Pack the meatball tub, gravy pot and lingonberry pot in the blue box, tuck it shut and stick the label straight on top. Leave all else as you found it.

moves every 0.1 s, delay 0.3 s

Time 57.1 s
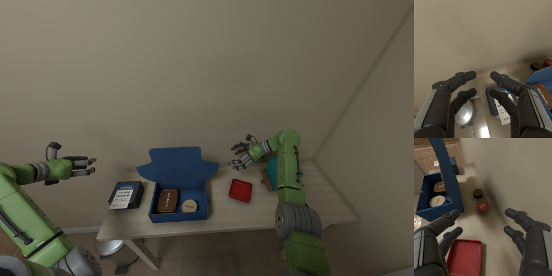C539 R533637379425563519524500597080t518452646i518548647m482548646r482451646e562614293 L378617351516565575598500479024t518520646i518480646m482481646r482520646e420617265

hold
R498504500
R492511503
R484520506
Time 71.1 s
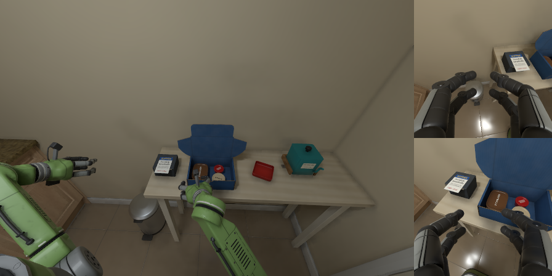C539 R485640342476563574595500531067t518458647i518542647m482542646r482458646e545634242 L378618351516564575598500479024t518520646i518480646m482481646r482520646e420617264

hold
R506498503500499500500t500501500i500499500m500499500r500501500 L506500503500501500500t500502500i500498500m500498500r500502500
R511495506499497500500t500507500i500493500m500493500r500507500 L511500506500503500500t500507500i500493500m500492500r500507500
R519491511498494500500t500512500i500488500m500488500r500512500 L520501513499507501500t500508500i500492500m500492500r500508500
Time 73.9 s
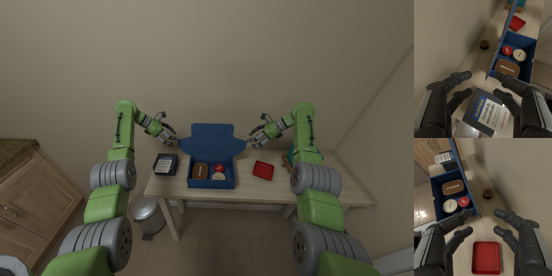C539 R558626399441577526540500591039t518472646i518528646m482528647r482472647e572589310 L453626403560577522534500406040t518528646i518472646m482472647r482528646e432590315

hold
hold
R499499497
R498498496 L500498497
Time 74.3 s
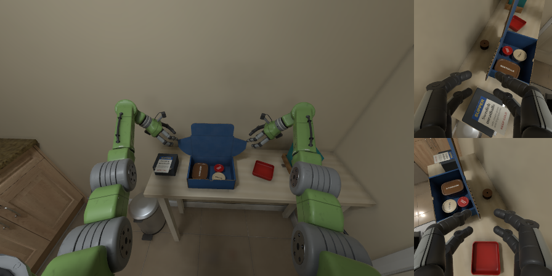C539 R558626400442577526541500591039t518472646i518528646m482528647r482472647e571589310 L453626403560577522534500406040t518528646i518472646m482472647r482528646e432590315

hold
hold
R500500498
hold
R499501499t500505500i500495500m500495500r500505500 L501500498t500496500i500504500m500505500r500495500
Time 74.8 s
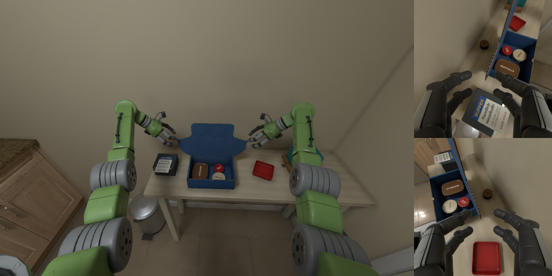C539 R558626399442577527541500591039t518472646i518528646m482528647r482472647e571589309 L453626403560577522534500406040t518528646i518472646m482472647r482528646e432590315

R496502499 L504502498
R492505500t500505500i500495500m500495500r500505500 L508505498t500496500i500504500m500505500
R487509500t500505500i500495500m500495500r500505500 L513509498t500496500i500504500m500505500r500496500
R484513500t500505500i500495500m500495500r500505500 L517513498t500496500i500504500m500505500r500496500
R483514500t500505500i500495500m500495500r500505500 L518515498t500496500i500504500m500505500r500496500
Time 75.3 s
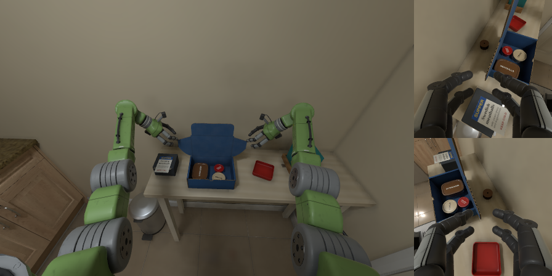C539 R557627400442577526541500591031t518477646i518524646m482524647r482476647e570590309 L454627403560577522534500406034t518525646i518475646m482476647r482524646e433591314

R486511499t500505500i500495500m500495500r500505500 L514512499t500496500i500504500m500505500r500496500
R490508499t500505500i500495500m500495500r500505500 L510508498t500496500i500504500m500505500r500496500
R494503499t500505500i500495500m500495500r500505500 L506503498t500496500i500504500m500505500r500496500
Rt500499500i500495500m500495500r500505500 Lt500496500i500504500m500505500r500496500
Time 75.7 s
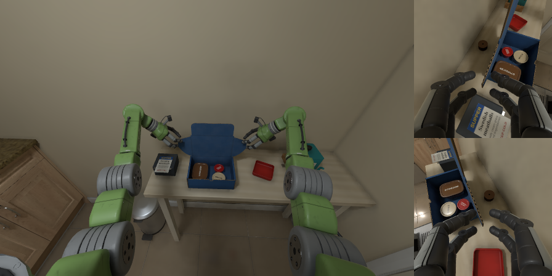C539 R550633400442577526541500591019t518483646i518518647m482518647r482482647e567594309 L460633403560577522534500406024t518520646i518480646m482482647r482520646e437596314

Rt500498500i500495500m500499500r500505500 Lt500496500i500504500m500501500r500496500
Ri500495500r500505500 Lt500496500i500504500r500496500
Ri500495500r500506500 Lt500501500i500504500r500496500
Ri500495500r500506500 Li500504500r500496500
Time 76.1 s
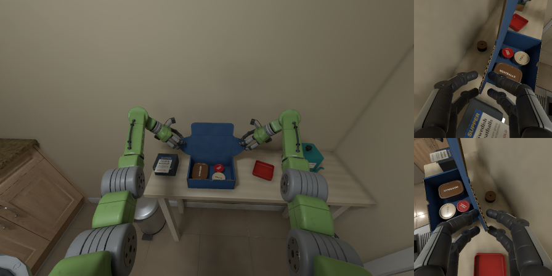C539 R548634401442577526541500591011t518486647i518512647m482514647r482488647e566595309 L463634403560577522534500406014t518515646i518484646m482487647r482515646e437597314

R500499497500501500500t500504499i500495498m500493498r500506498 L500500497500498500500i500504500r500495500
R500499495500502500500t500514494i500482490m500479491r500518490 L500500496500497500500i500504500r500495500
R499499492500506500500t500522489i500472482m500468482r500528481 L501499493500494500500i500505500r500495500
R498499490500511500500t500524488i500472481m500466480r500530479 L501498490500490500500i500505500r500496500
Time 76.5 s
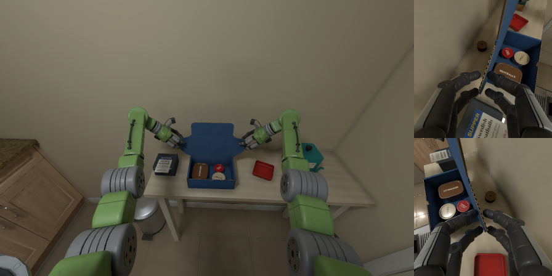C539 R548634401442577527541500591006t518485647i518506647m482514647r482494647e566595309 L463634403560577522534500406010t518515646i518489646m482485647r482511646e437597313

R498499488500514500500 L502499487500486499500t500497499i500505498m500507498r500495498
R497499488500516500500t500521489m500468480 L503499487500483499500t500487495i500516491m500521491r500483491
R496499489500518501500 L504499488500482500500t500479490i500526482m500532482r500473482
R495499489500519501500 L505499489500482500500t500478488i500527481m500534479r500471480
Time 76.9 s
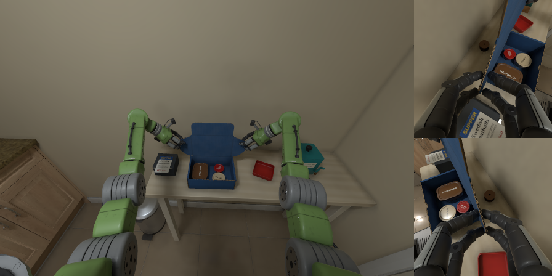C539 R548634398445577533551500586000t518489645i518502644m482510646r482497645e564602301 L463634401557577529545500411005t518515646i518494647m482485647r482505646e439604306

R494499489500519500500 L505499489500482500500m500533480r500473481
R493499489500518500500 L506499489501482500500t500480489
R492500488501518500500 L507499488501481499500
R491500488502519500500 L508499487502481499500
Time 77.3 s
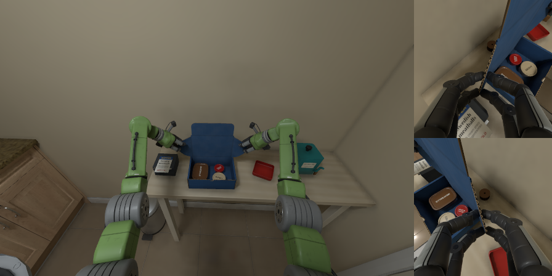C539 R546634394455577546572500570000t518489645i518502644m482510646r482497645e559611292 L464635397548577543567500426000t518511645i518497644m482488646r482502644e443613296

R489500488502519501500 L509500487502482499500
R487501488502518501500 L511500488502482499500
R486501489503518500500 L513501489503482499500
R486502490504517500500e486516482 L514501489504482499500e507506489
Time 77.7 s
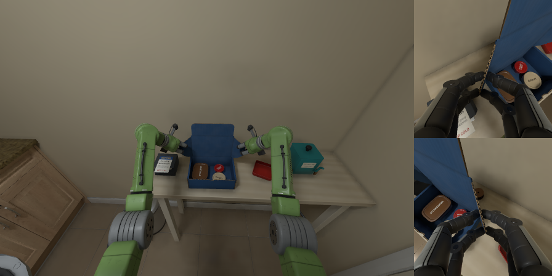C539 R544634390470576558588499547000t518489645i518502644m482510646r482497645e553617282 L467635393534576556585501447000t518511645i518497644m482489646r482502644e448619286

R485503490505517501500 L515502488505482499500
R484504489506517501500m500469481r500528481 L516504488507483499500
R483506489509516501500 L516505488509484498500t500483491i500529481r500472481
R482508488511514501500 L516507488511486498500
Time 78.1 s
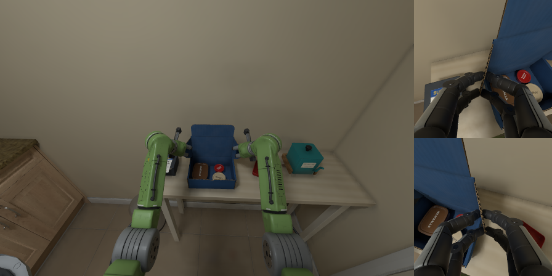C539 R539634387486573567598498522000t518491645i518504645m482509645r482497645e547623274 L471635389519573565596501472000t518509644i518496644m482489645r482502644e453623277

R484510488513511502500 L515510487514489498500
R486513488516507501500t500516491i500469480m500472483 L513512487516492498500
R490516487518504500500 L510515487517496499500t500486492m500529482
R493518487519502499500 L506517487519499499500
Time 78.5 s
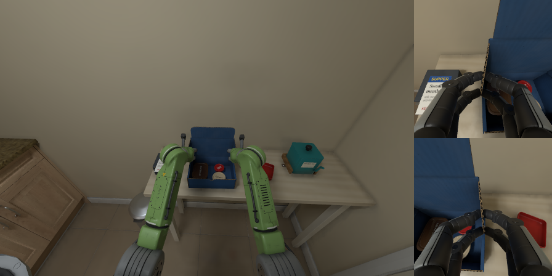C539 R534637383502563577600500497000t519493644i518506645m482507645r482495645e544630263 L476637384503563577600500496000t518507644i518494645m482491645r482503645e456630266

R496519488519500498500t500514492i500467478r500531480 L503519488519500500500m500528483
R497521489519499498500 L502520489519501501500t500488493i500532479
R499520491518498498500 L501519491519502501500
R500519493516498497500 L498518493517502502500r500470480
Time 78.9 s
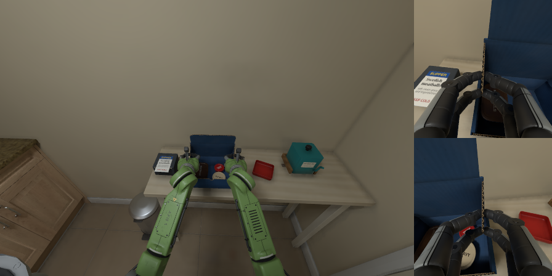C539 R531642378508541591599503490000t519494644i518507646m482507644r482494646e546638248 L478642380499542591600496503000t519506643i518493646m482492645r482504645e453638252

R502516494512498497500 L498515494513502502500
R501511496508498497500 L498510496509502502500i500534477
R501507498505498498500i500466477m500473484r500532479 L499506498i500534476
Li500534477
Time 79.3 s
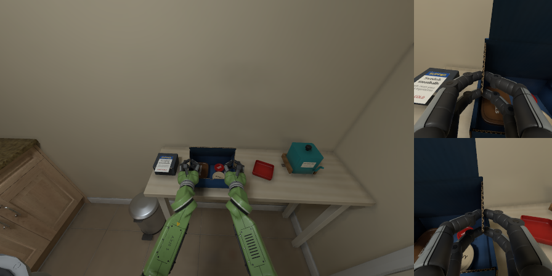C539 R532648375507518598600504492000t519494644i518506645m482507644r482494646e548644239 L477649377500518598600496501000t519506644i518494645m482492645r482504645e449644243

L500501500501500501500i500532478
hold
Li500533477m500528484
hold
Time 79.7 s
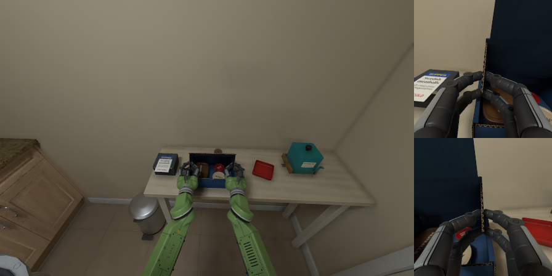C539 R532650374505512599600504494000t519493644i518506645m482507645r482494645e549645237 L477650376501513599600497500000t519507644i518494645m482492645r482504645e449645242

R500502499t500507496i500481490m500486493r500517491
R500503497t500499500i500499500m500499500r500501500
R500504496i500501500m500501500r500499500
R501504495t500499500i500501500m500501500r500499500
R502504494498501499500t500498500i500501499m500501499r500499499
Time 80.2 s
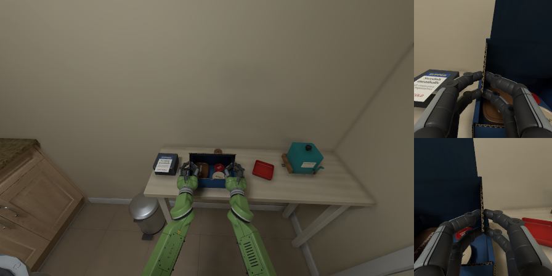C539 R532650374505512599600504494000t519492645i518507646m482508645r482493646e549645237 L477650376501512599600496500000t519507644i518494645m482492645r482504645e449645241

R501501493496501499500t500497500i500501499m500501499r500498500
R500498492492500500500t500490501i500511500m500510500r500489500
R500497489487500501500t500488501i500515500m500512501r500486501
R499494487484500500500i500512501 Li500534476m500527484r500469479
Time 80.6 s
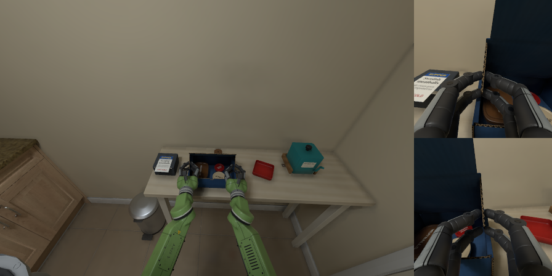C539 R533651372506515599600502493004t519490645i518510646m482510645r482492646e549645235 L477650376501512599600497500000t519507644i518494645m482492645r482504645e449645242

R498492486482499500500t500496501i500505501m500506501
R496487488480499501500t500498501r500497500
R494481491480499500500
R491473491481498500500 Li500533477
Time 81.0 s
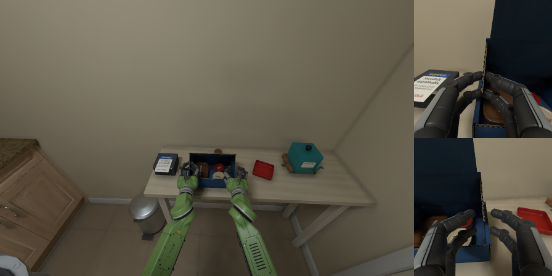C539 R532650367506536593600502493029t519478646i518523646m482521646r482479647e549640235 L477650376501512599600497500000t519507644i518494645m482492645r482504645e449645242

R487466490482498500500
R481460487484499500500
R476456483488499500500
R474456481491500500500
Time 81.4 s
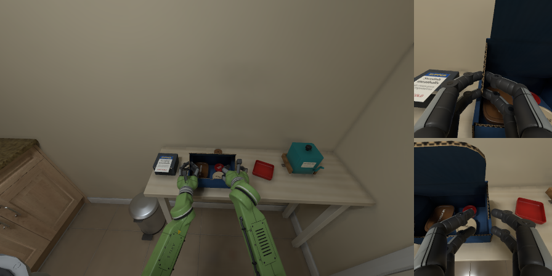C539 R528640362503560580600500496030t519477647i518523647m482523646r482477647e547633244 L477650376501512599600497500000t519507644i518494645m482492645r482504645e449645242

R474458481493500500500
R475463490495501500500 Lt500488494i500534476
R477468504496501501500
R479475514e482482529
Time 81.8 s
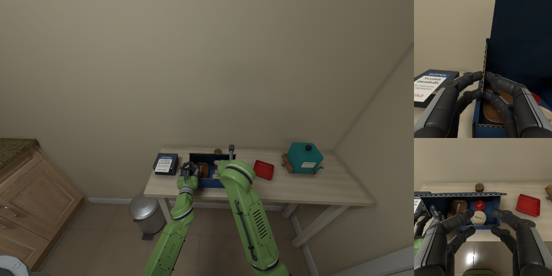C539 R517622354502570571600500497030t519477647i518523647m482523646r482477647e542623253 L477650376501512599600497500000t519507644i518494645m482492645r482504645e449645242

R484484518499500500500e484487525
R488497519499500500500e489493519 L501500499
R492510519e494500512 Lm500526485r500468478
R495518512e498507505 Le500500500
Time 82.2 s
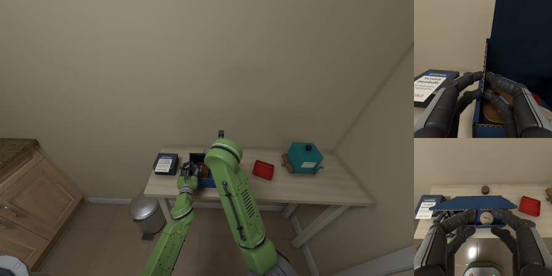C539 R509612359503573568600500496030t519477647i518523647m482523646r482477647e535615264 L477650376501512599600497500000t519507644i518494645m482492645r482504645e449645242

R497519500
R499519490500500501500
R500520485499500500500
R501523486
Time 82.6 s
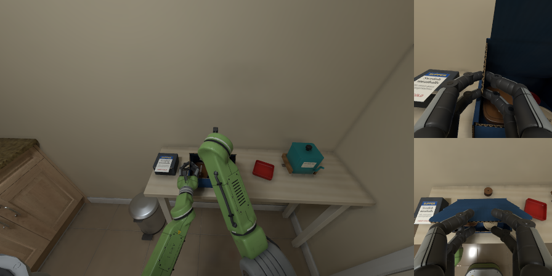C539 R506618363503574568600500496030t519477647i518523647m482523646r482477647e534617266 L477650376501512599600496500000t519507644i518494645m482492645r482504645e449645241

R501526489 Li500533477
R500528493t499500500i500501500
R500528498
R501522501
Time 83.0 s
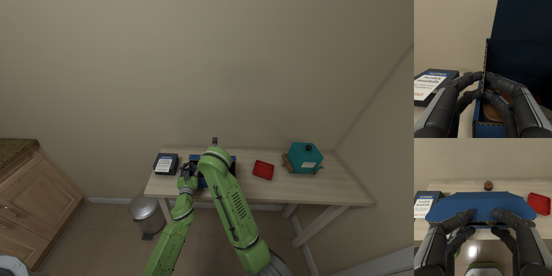C539 R506626358503574567600500496029t519477647i518522646m482523646r482477647e536621260 L477651376501512599600497500000t519507644i518494645m482492645r482504645e449645242

hold
R501501499 Li500534476r500468477
R501493497
R501491496t500499501i500501501
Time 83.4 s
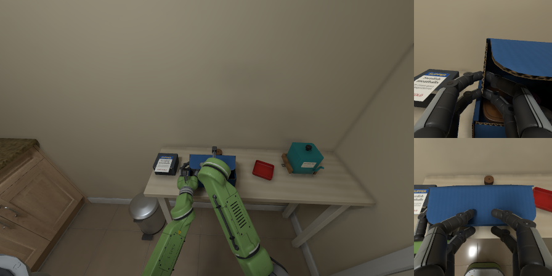C539 R506634358503574567600500496029t518478646i518522646m482523646r482477647e538624257 L477651376501512599600497500000t519507644i518494645m482492645r482504645e449645242

hold
hold
Rt500499500 L500499499
hold
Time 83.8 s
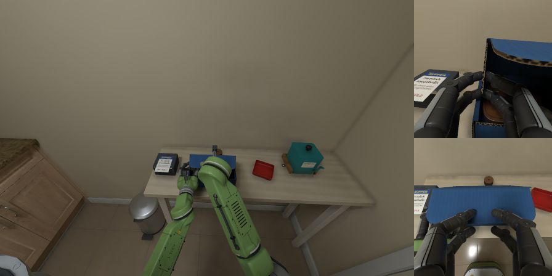C539 R506631357503574567600500496030t518477647i518523647m482523646r482477647e537623257 L477651376501512599600497500000t519507644i518494645m482492645r482504645e449645241

L500499498t500494497i500519490m500514494r500482490
Rt500499500 L501500497t500499500i500501500m500501500r500499500
Ri500500499 L501501495500501501500t500501500i500499500m500499500r500501500
L501501494t500501500i500499500m500499500r500501500
L501501489t500502499i500499499m500499499r500501499
L501499481t500503500i500499499m500498499r500502499
